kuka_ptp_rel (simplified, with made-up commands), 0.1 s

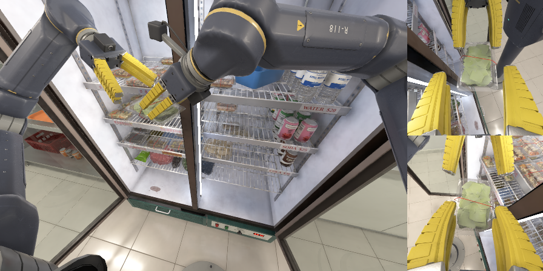R joints 110 13 -75 124 -124 74 36, 407 181 305, 31 70 -64, 92 -40 1, 72. L joints 87 60 -50 103 -78 117 96, 444 263 320, -23 -73 -64, -96 30 0, 100. Camera 103 15 475, 75 13 -65, 18 -98 0

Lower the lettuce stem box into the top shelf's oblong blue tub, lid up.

R: GRIP(60.4)
L: PTP_REL {A1 0.65, A2 0.51, A3 -1.04, A4 -2.34, A5 -1.31, A6 2.56, A7 -3.53}
L: GRIP(99.3)
